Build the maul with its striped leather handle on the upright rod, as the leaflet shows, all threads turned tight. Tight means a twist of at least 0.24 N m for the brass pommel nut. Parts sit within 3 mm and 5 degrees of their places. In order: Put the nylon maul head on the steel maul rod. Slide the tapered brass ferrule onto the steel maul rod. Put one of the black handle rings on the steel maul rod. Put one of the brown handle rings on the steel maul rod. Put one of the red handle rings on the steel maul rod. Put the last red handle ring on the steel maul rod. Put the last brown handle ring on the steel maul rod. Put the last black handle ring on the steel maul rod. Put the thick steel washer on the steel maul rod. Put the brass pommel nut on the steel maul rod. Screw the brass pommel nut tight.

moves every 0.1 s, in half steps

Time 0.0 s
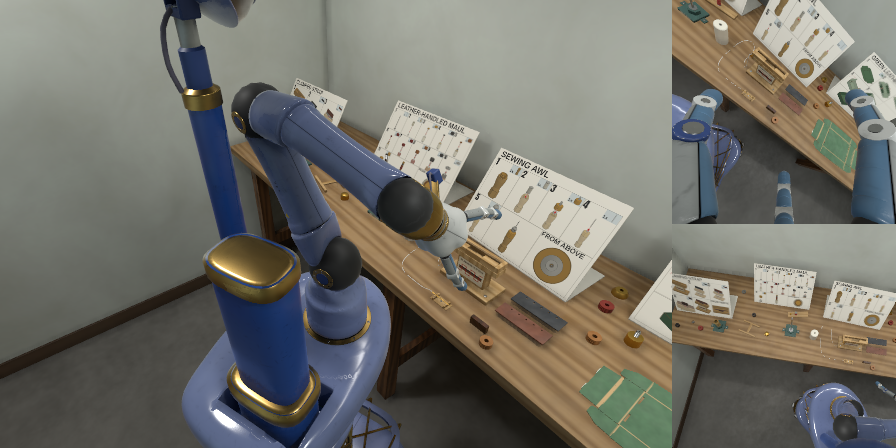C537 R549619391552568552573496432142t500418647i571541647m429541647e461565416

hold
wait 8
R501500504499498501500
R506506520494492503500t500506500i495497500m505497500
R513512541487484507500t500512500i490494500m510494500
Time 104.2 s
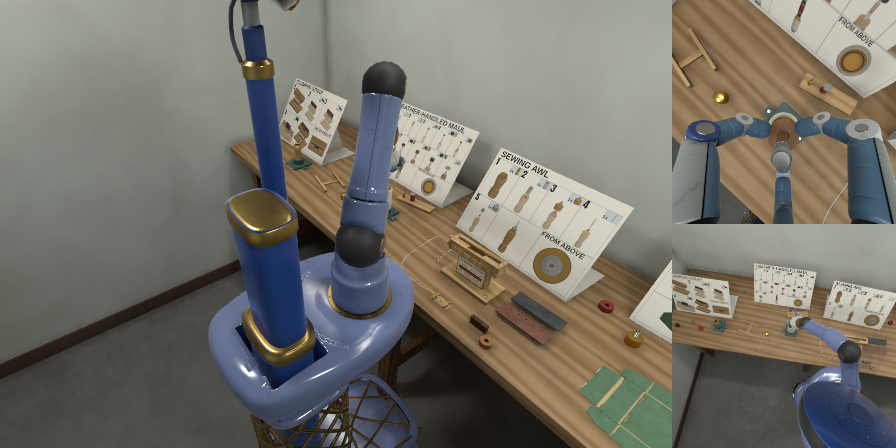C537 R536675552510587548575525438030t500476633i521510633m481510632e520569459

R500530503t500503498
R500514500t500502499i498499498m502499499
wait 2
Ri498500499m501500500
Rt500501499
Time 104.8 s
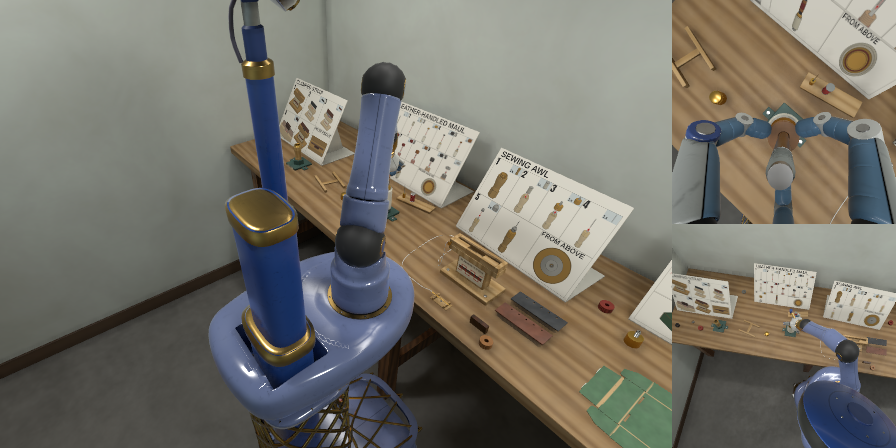C537 R536677552510587549575526439030t500476632i521510632m481510631e519570461

Rt500501500i499500500
R501498501t500499500i501500500m499500500
R501496501t500499500
R500494500t500498500i502501500m498501500
R500496500t500497500i503501500m498501500
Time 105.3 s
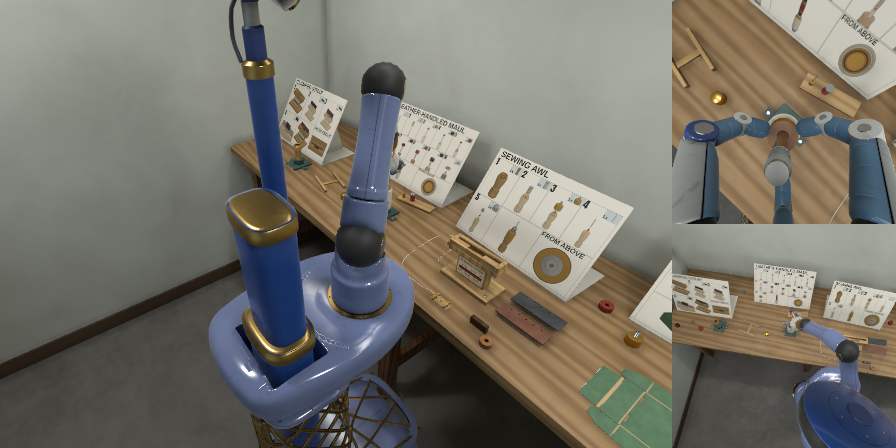C537 R536676552510587549575526439033t500474632i522511633m479510632e519569461

Rt500496500i503502500m497502500
Rm497502500
Rt500499500m498501500
hold
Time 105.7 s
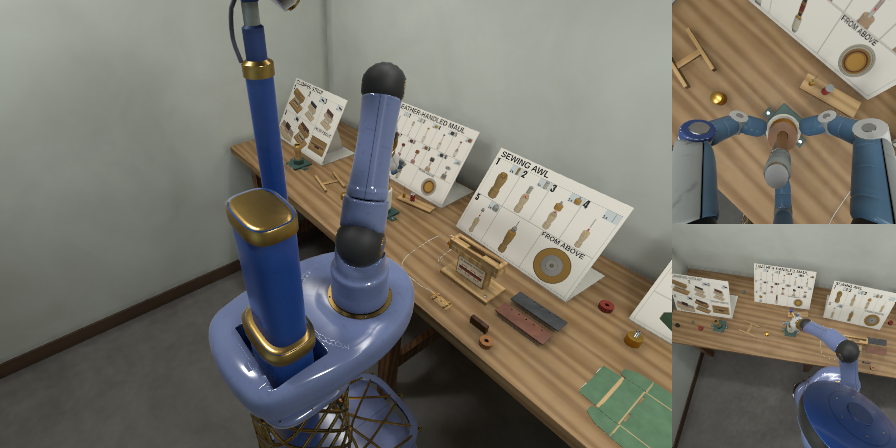C537 R536677552510587549575526439039t500471632i525512633m476512632e519569461

Rt500499500i502502500m498502500
R499486493i501502500m498502501
R497468483m498502501
R492456460i500501500m499502501
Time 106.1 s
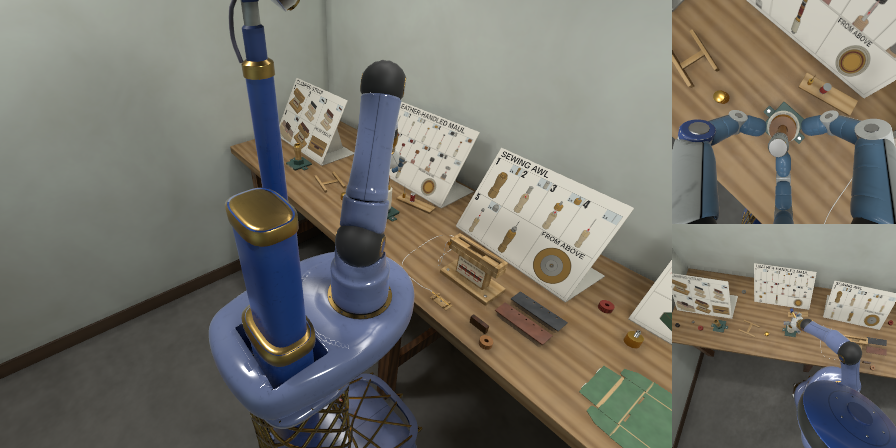C537 R535672550510587549575526439043t500470632i526514633m475514632e519568458

R486456435
R482456414
R477452404
R483436418497504500500
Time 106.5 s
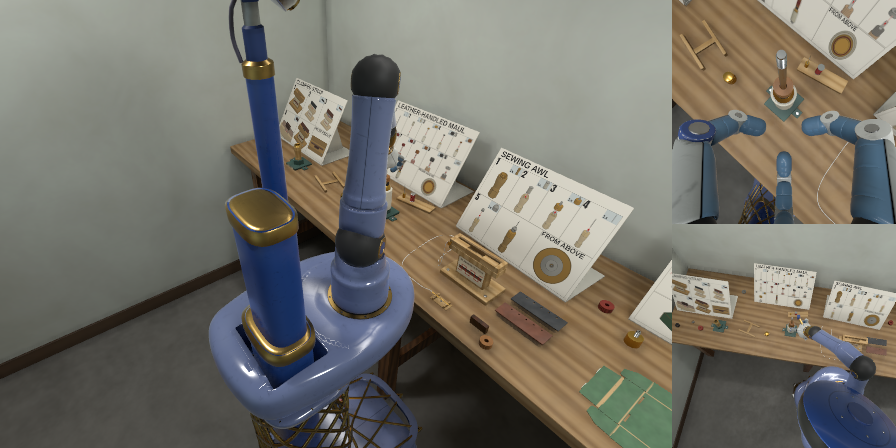C537 R531662532511586549575526439043t500470632i526515633m474515633e513560440

R490416442496508501500
R518416456496512504500
R555432453496516504500
R582460446496518504500
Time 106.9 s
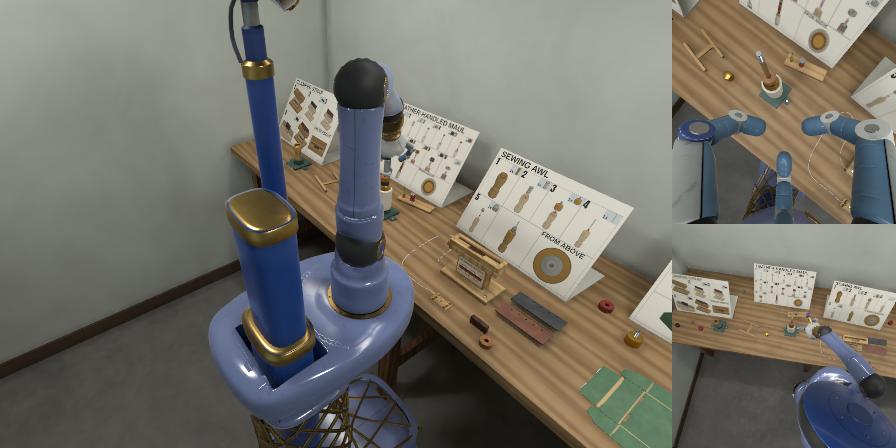C537 R538647521514587547568526431043t500470632i526515633m474515633e506558424

R592484442496518504500
R595496439496518501500
R598498439496520501500
R596500438496520501500
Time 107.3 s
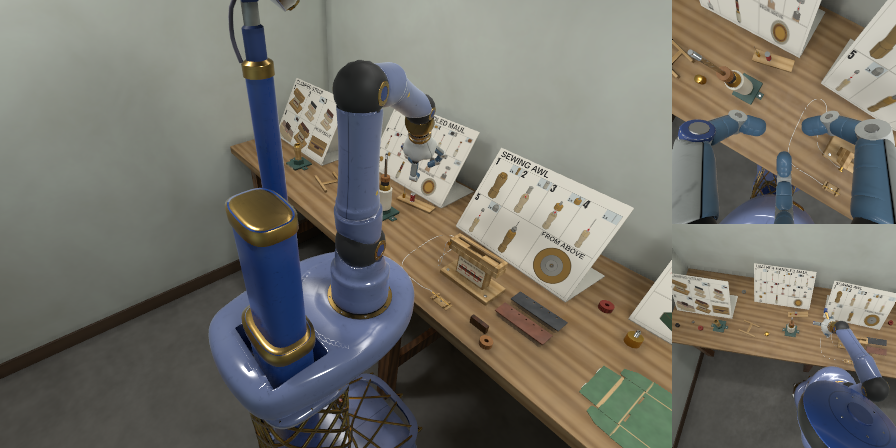C537 R558646508517589543557526422043t500470632i526515633m474515633e505558420

R599500438496520501500
R596500438497522503500
R596500438497522503500
R596500438496522501500
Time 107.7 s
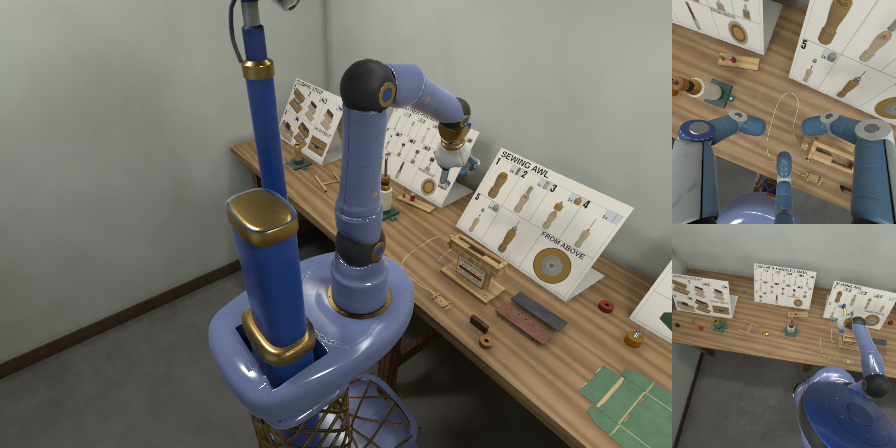C537 R578646495521590538545526414043t500470632i526515633m474515633e508558421

R598500439496522501500
R598500439496524501500
R596500438496524501500
R595500439496524501500
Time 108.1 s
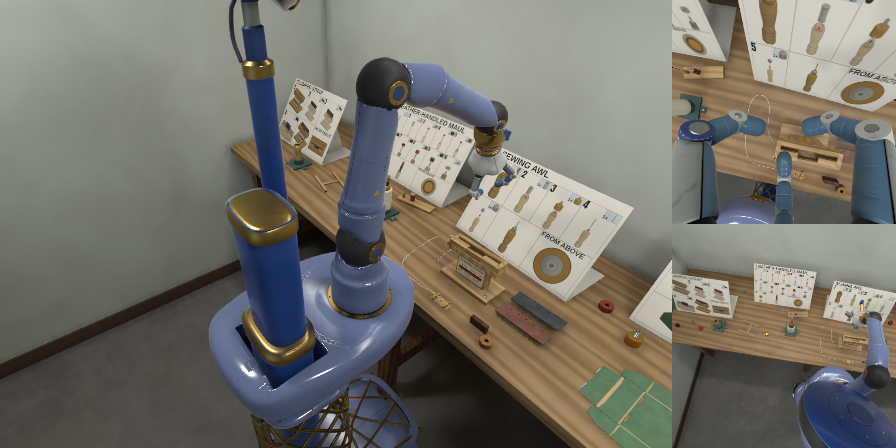C537 R598646482525591532529524407043t500470632i526515633m474515633e515558426

R596500441496522501500
R598500439497522503500
R596500438497524503500
R596500438496524501500
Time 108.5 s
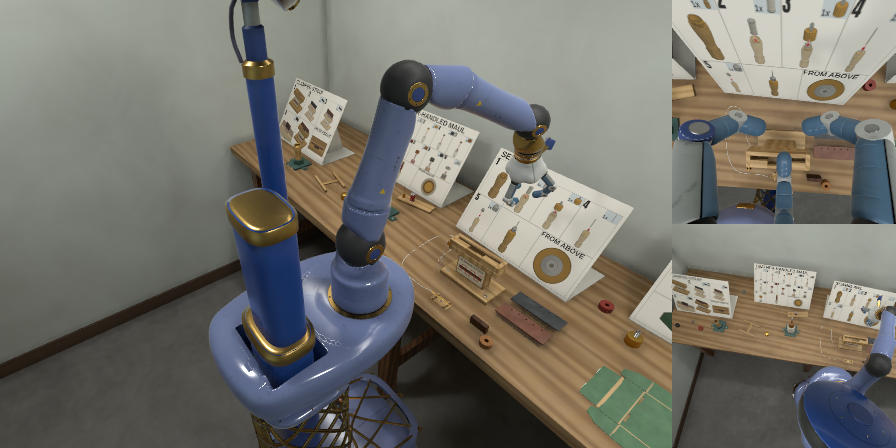C537 R619646469527593525513523403043t500470632i526515633m474515633e527561431

R595500439496522501500
R596500438496522501500
R596500441497522500500
R596500441497522500500
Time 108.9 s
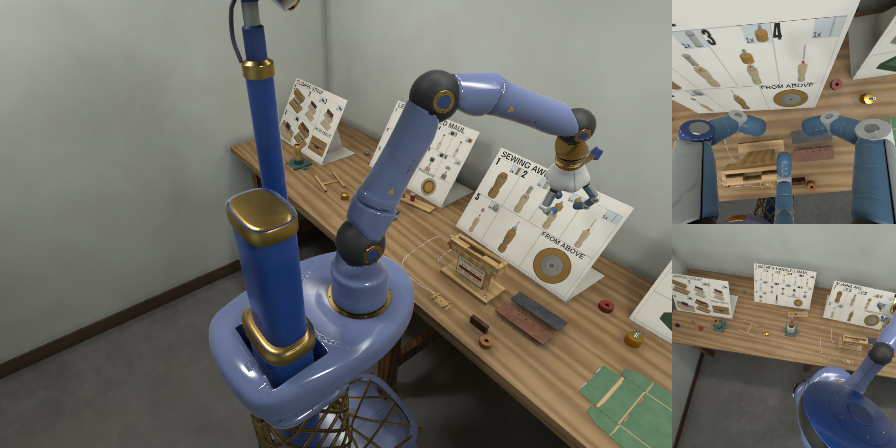C537 R639646456528594519497520402043t500470632i526515633m474515633e541567435

R595500439499522501500
R596500438497522503500
R596502438496520501500
R598504439497520500500
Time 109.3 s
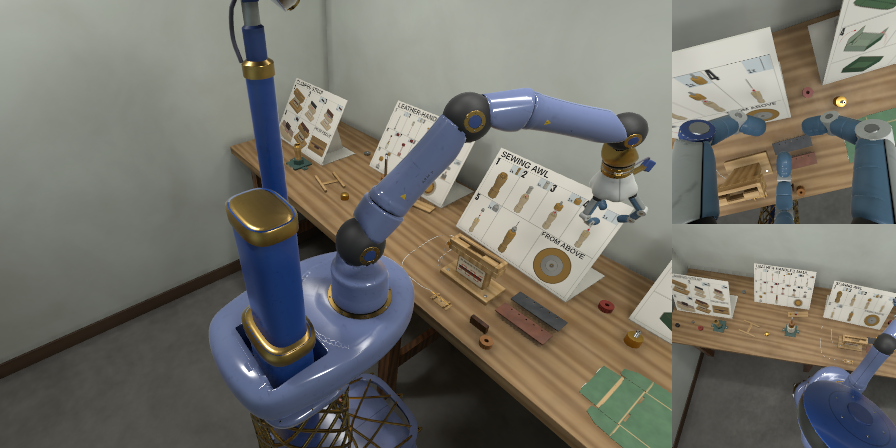C537 R659646442528595512482518403043t500470632i526515633m474515633e558578436

R596508441497520500500
R583532448497520500500
R565566460497522500500
R538592476497520500500
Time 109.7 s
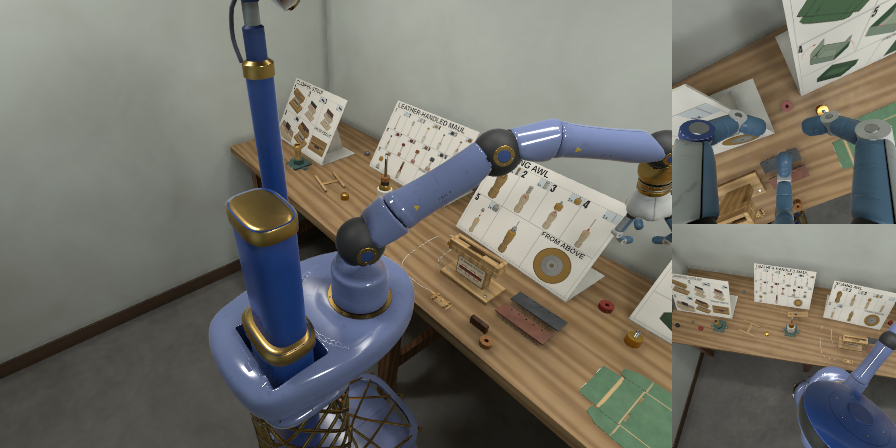C537 R675656432528596506467515407043t500470632i526515633m474515633e575595432

R514608492497516500500
R503612500499514499500
R500612503499512499500
R497610503
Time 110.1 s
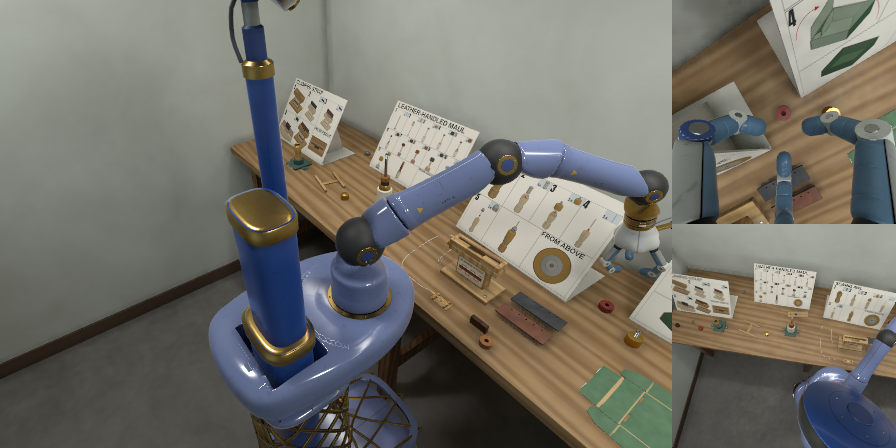C537 R676679431528596502458514410043t500470632i526515633m474515633e579602435

R497606503500502500500
R499602501
R499598499
R499580499
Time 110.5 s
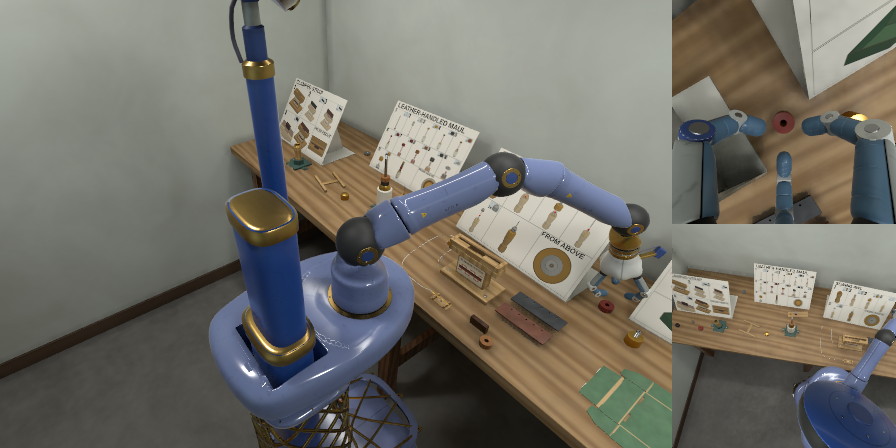C537 R676700431527596502458514410043t500470632i526515633m474515633e583611436

R499556501
R499530501
R500512500
hold
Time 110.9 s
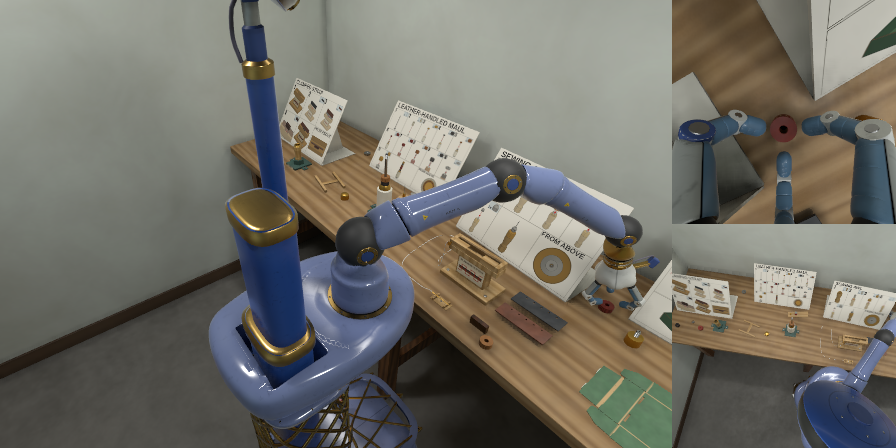C537 R676706431527596502458514410043t500470632i526515633m474515633e584614436

hold
R497510500
R497522500
R499528501
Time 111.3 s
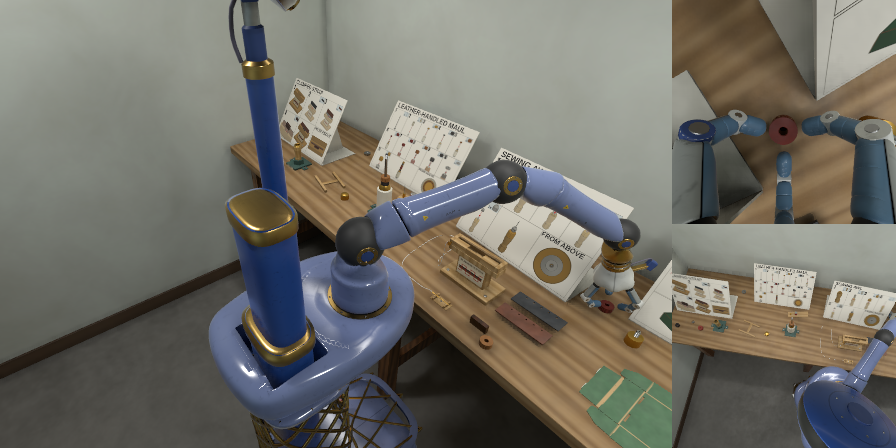C537 R676709431527596502458514410043t500470632i526515633m474515633e584615436

R499526501
R499522501
R500516500
R500510500
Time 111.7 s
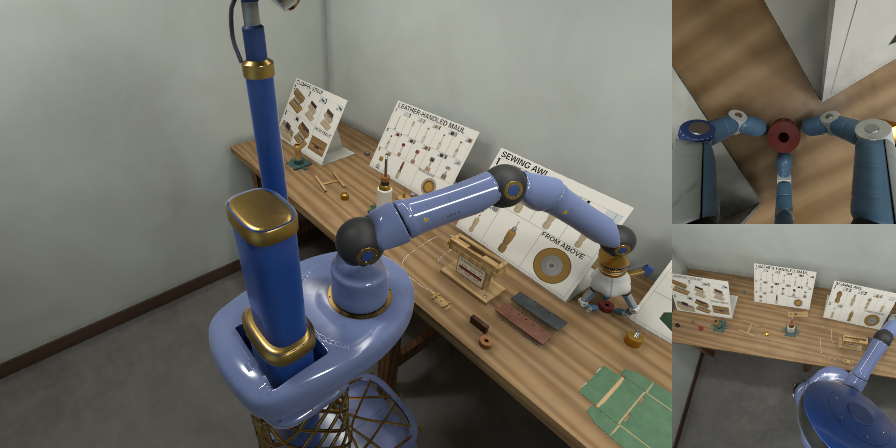C537 R676713432528596502458514410043t500470632i526515633m475515632e585618436

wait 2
Rm498501501
Rt500504500i497499500m501499501
Rt500506500i495498500m503498501
hold
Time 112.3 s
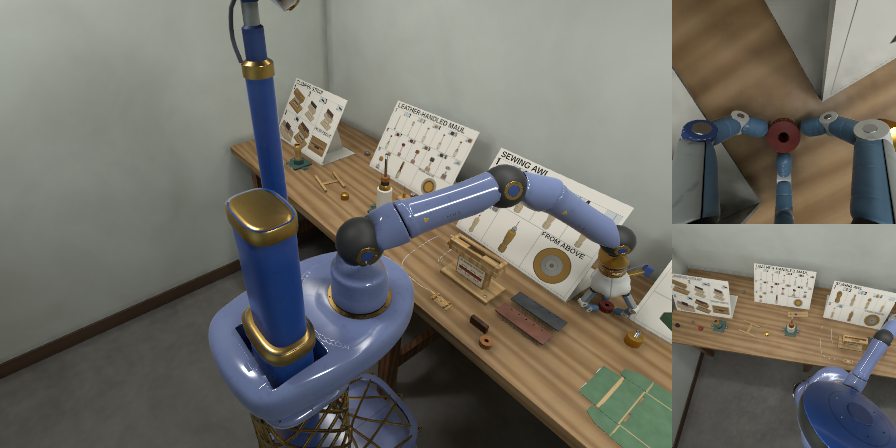C537 R676713432527596502458514410038t500473632i524514633m476514632e585618436

Rt500504500i496497500m503498501
Rt500503500i496497500m504498501
Rt500498500i500499500
Rt500499499i497498498m502499499
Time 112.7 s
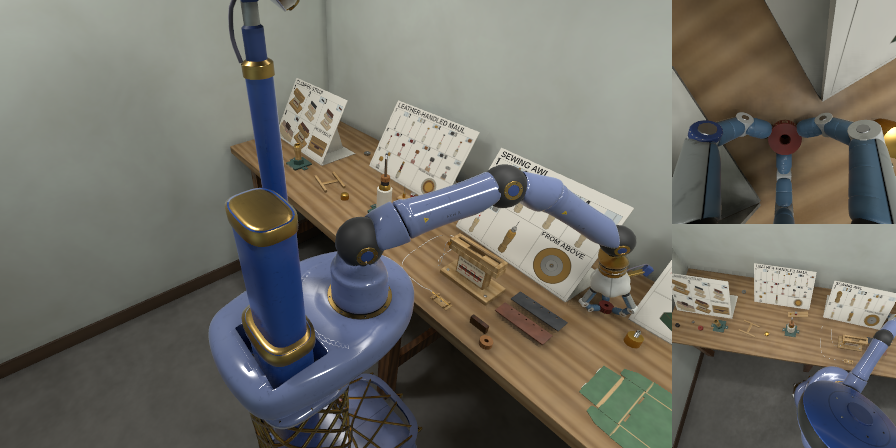C537 R676713432527596502458514410032t500476633i521512634m479512633e585618436

Rt500503497i493497495m505497496
Rt500507496i489495493m508495494
Rm509495494
R500498500t500505498i491495496m509495495
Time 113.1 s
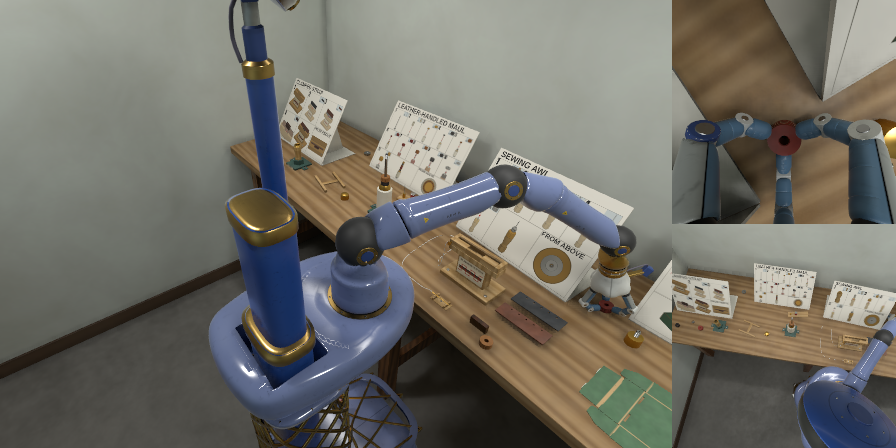C537 R676714432527596502458514410030t500477631i520511631m480511632e585618436

R500482500
R500460500
R500432500500496500500
R501410499500492500500
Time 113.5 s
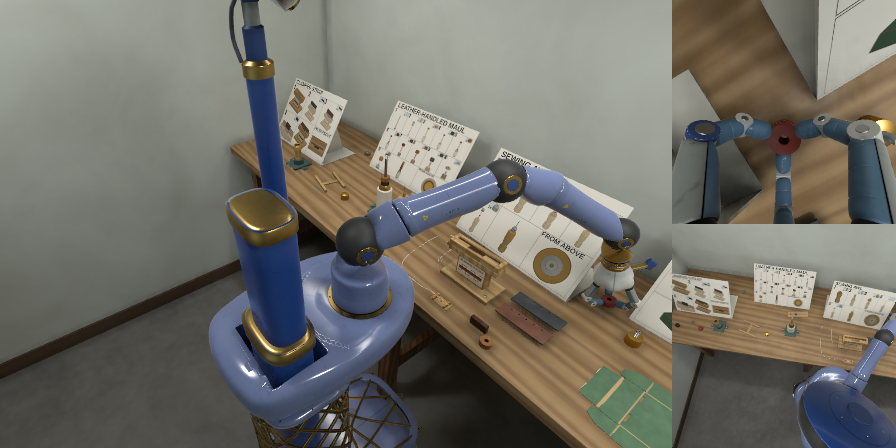C537 R676706432528596503459514410030t500476631i520511631m480511632e584614436

R501396499500488500500
R500390500500486500500
R501388501499486501500
R503386500499486501500
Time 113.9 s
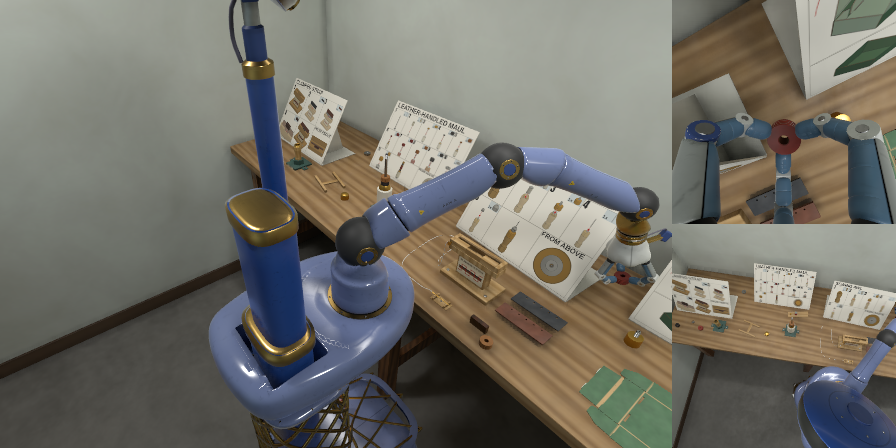C537 R676683432528596505468514406030t500476631i520511631m480511632e580604434

R501386499500486500500
R499386499501484501500
R496388501501484501500
R489394511500482500500
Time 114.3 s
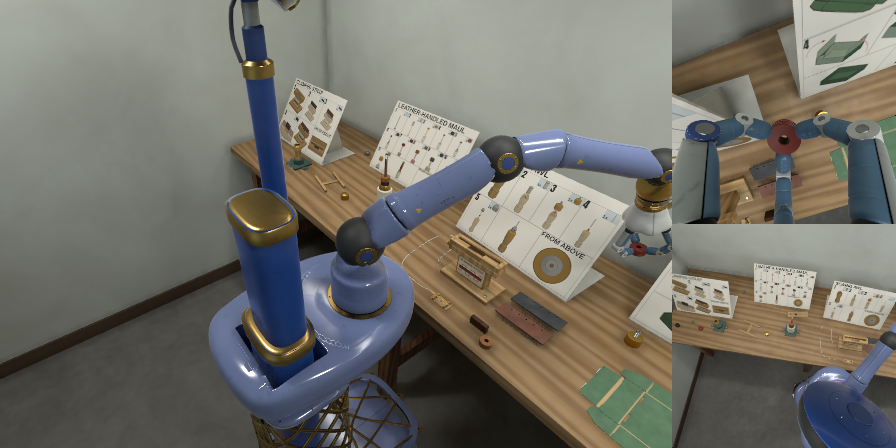C537 R675659432527596508478514403030t500476631i520511631m480511632e577598431

R463416531500478500500
R438440551501478501500
R421468562501478501500m510497494
R414488566499480501500i492496496
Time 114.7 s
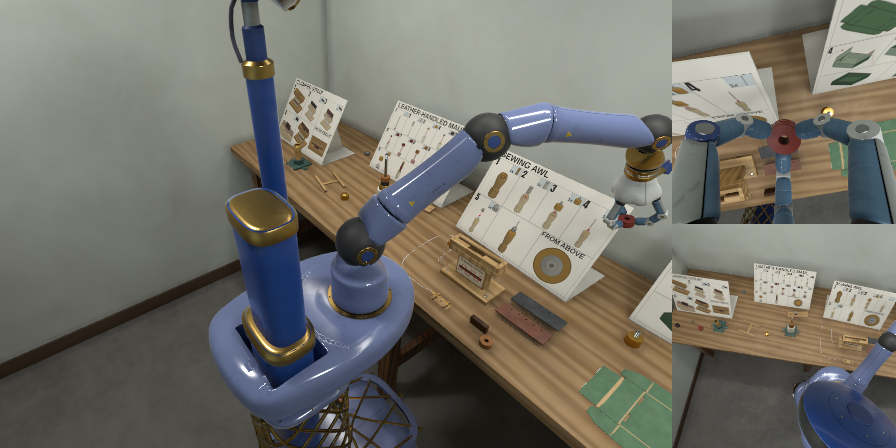C537 R664646441526596512494514401030t500476631i520511631m480511632e567585434

R411498569499480501500
R409500571500480503500
R411500569500480503500
R412500568500480503500
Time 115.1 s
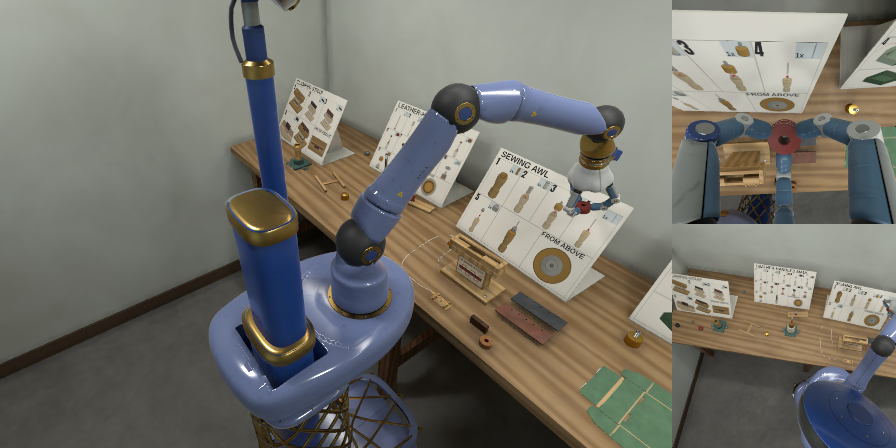C537 R645646456523596515508514401030t500476631i520511631m480511632e551573438

R411500569501480501500
R411498569500480500500
R411498569499480501500
R412498571500480503500
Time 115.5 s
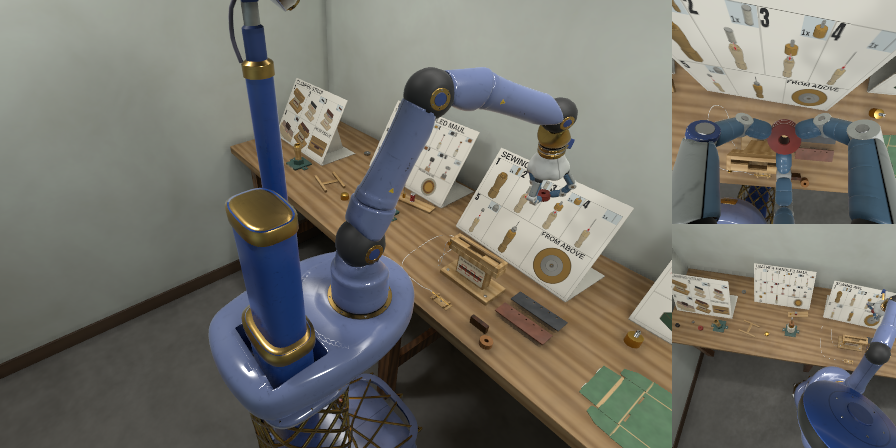C537 R626646470521596518522513403030t500476631i520511631m480511632e537566438

R414500569500480503500
R412500568500480503500
R411498569500480503500t500505497i492497497
R411498569501480501500
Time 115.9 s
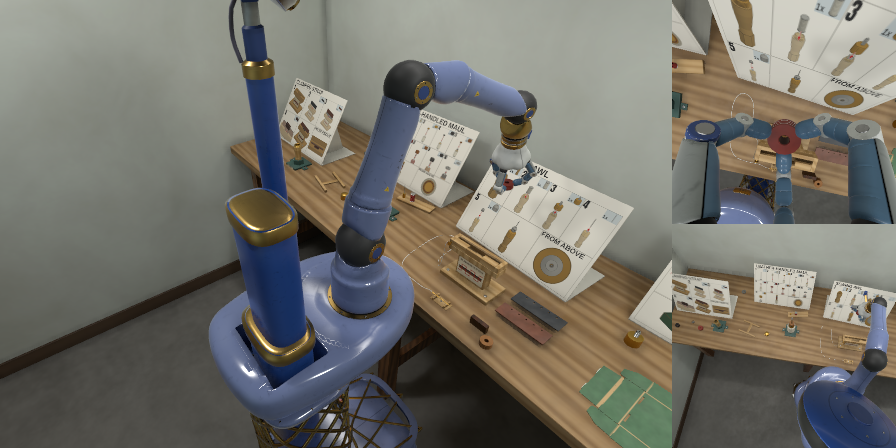C537 R608646485518596521536514408030t500477631i520511631m480511632e528562436

R411500569500480500500
R412500568500482500500
R414500569500482503500
R412500568500480503500
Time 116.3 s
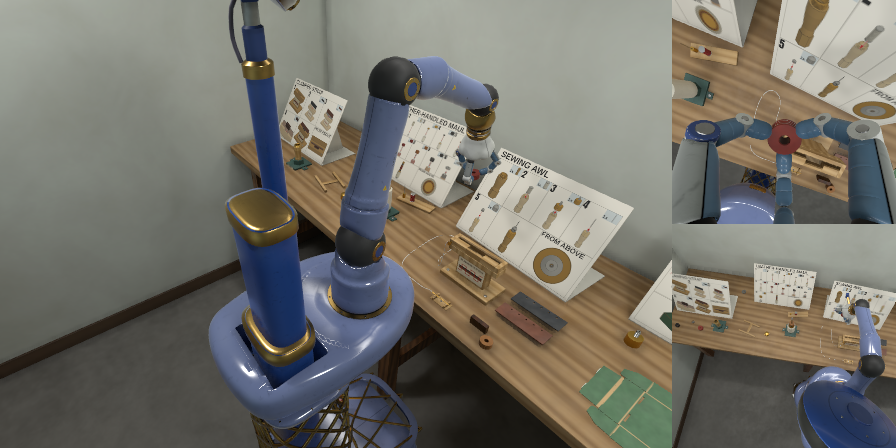C537 R589646500515596523548514413030t500477631i520511632m480511632e521561436

R412500568501482501500
R411498569501482501500
R412498571500482500500
R414500569500484500500
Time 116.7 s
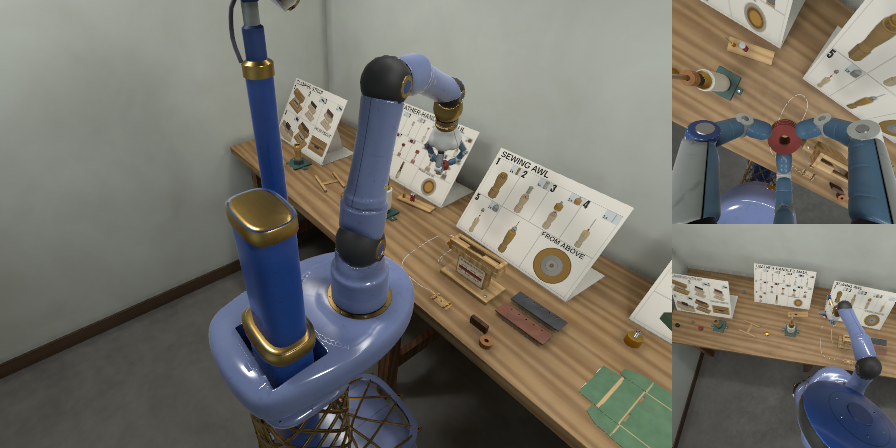C537 R570646515512596525559513421030t500477631i520511632m480511632e517560437

R412500568501484501500
R412502568501482501500
R411506569501484501500
R414510569501488501500
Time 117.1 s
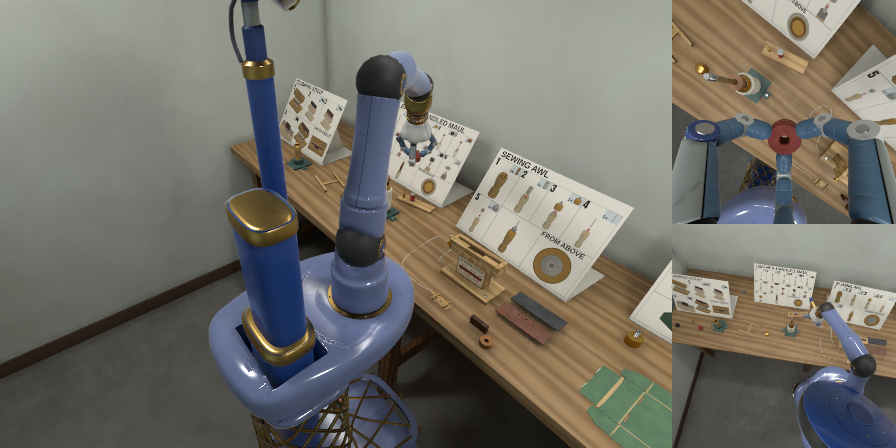C537 R552647529509596526568514428030t500477631i520511632m480511632e516561442

R418510565501490501500
R424506559500490500500
R441502545500492500500
R460502531501494501500
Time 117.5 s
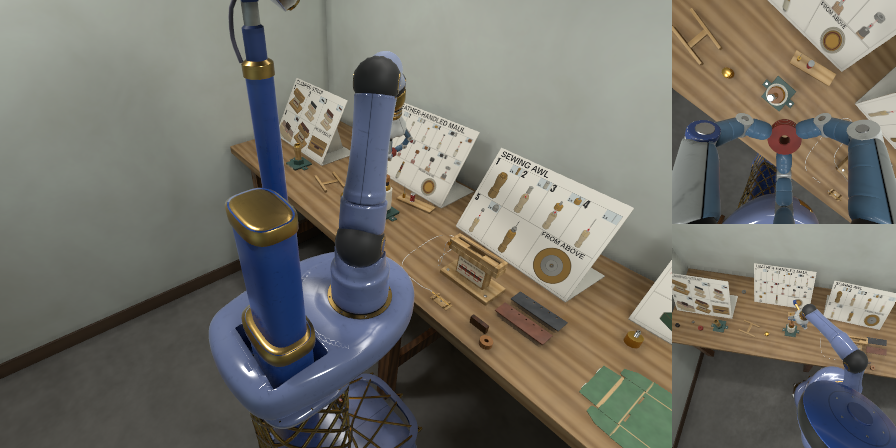C537 R536648542507596526573513433030t500477631i520511632m480511632e515564450

R482500516
hold
hold
hold
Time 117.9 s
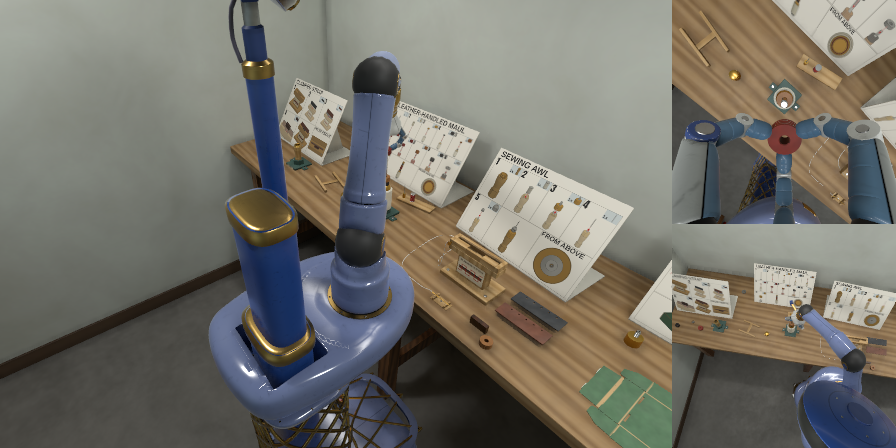C537 R534648544506596527574514434030t500477631i520511632m480511632e514564451

R503502514494500503500
R506506528487498507500
R508510537483498508500
R508510534483500508500
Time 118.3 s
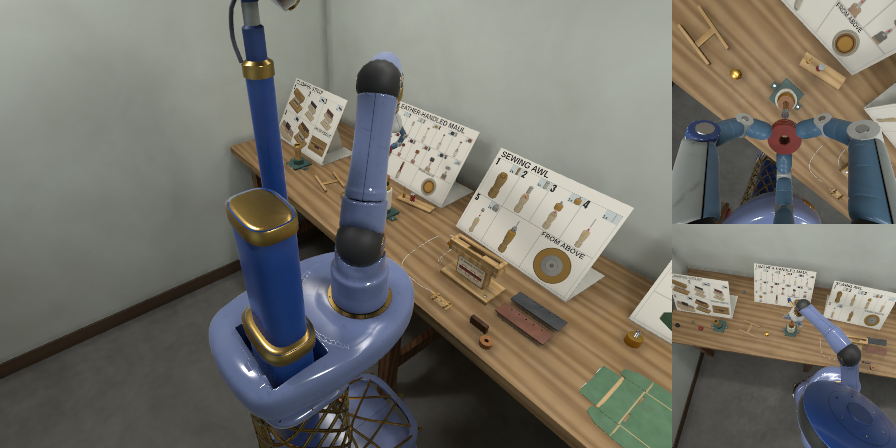C537 R534649548502598520574512433030t500477631i520511632m480511632e517568459

R504510524
R503514514496500501500
R500516503
R500520500
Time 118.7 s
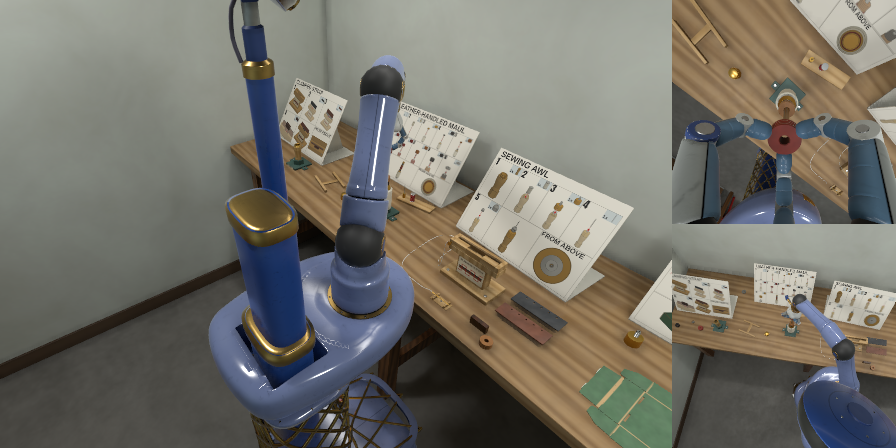C537 R535652552500599514573510433030t500477631i520511632m480511632e519572465

R501528499
R501538499t500504498m510496493
R500552500
R500562500
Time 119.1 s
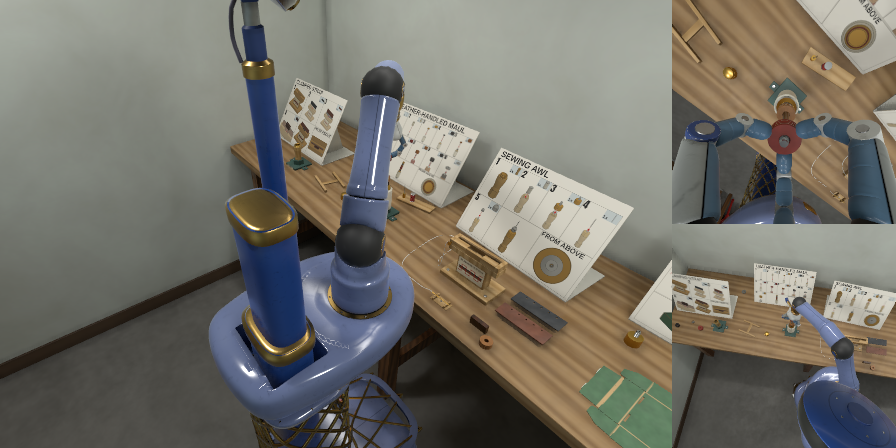C537 R535660552500599515573510433030t500477631i520511632m481511631e520573467

R500564500
R500558497
R500544497
R499530499
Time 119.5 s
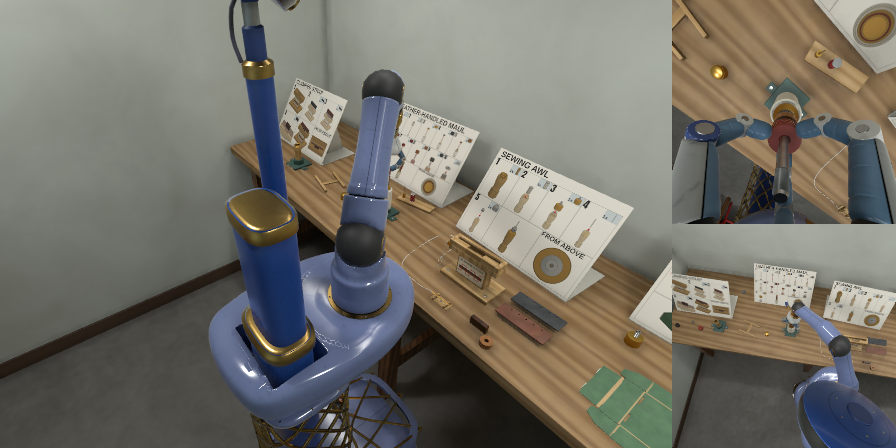C537 R535672552500599514573510433030t500477631i520511632m481511631e520576471

R500514500
hold
hold
hold
R500500500t500503499i493498497m507497495
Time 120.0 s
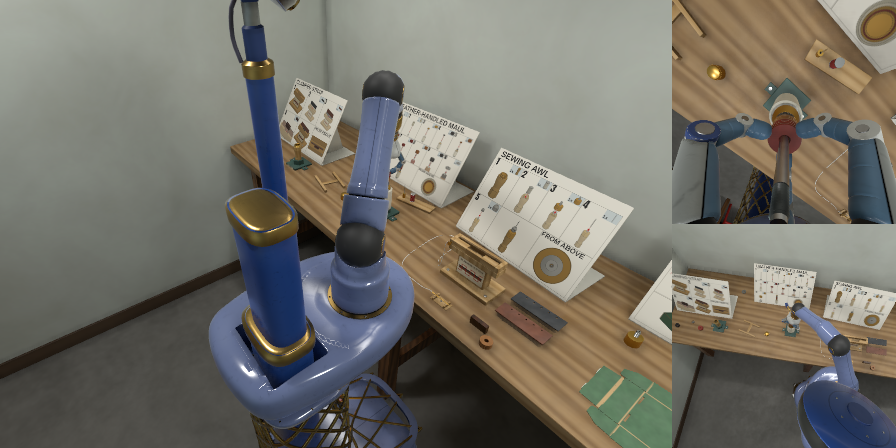C537 R535674552500599515573510433030t500477631i520511632m481511631e521577471

Rt500501500i497499500m503499499
Rt500499500i501500500m499500500
R500498500t500499500i501500500m499501500
Rt500498500i502501500m498501500
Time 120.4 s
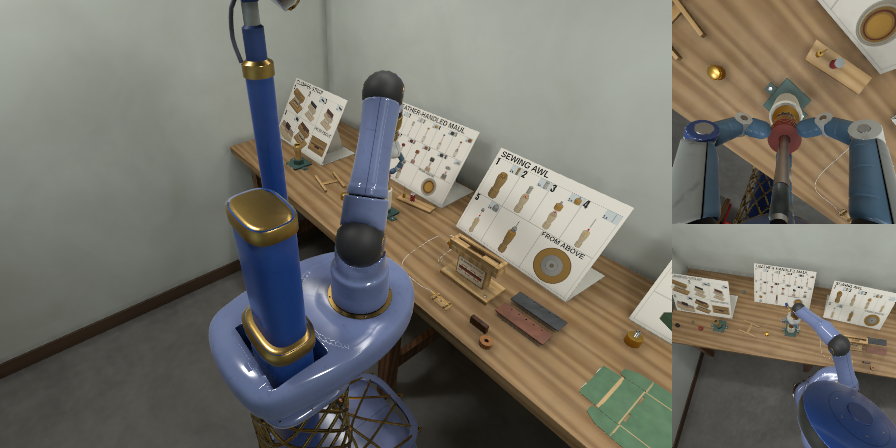C537 R535674552500599515573510433032t500475631i522512633m480512632e521577471

Rt500498500m498502500
Rt500497500i503502500m497502500
hold
R499496499m498501501
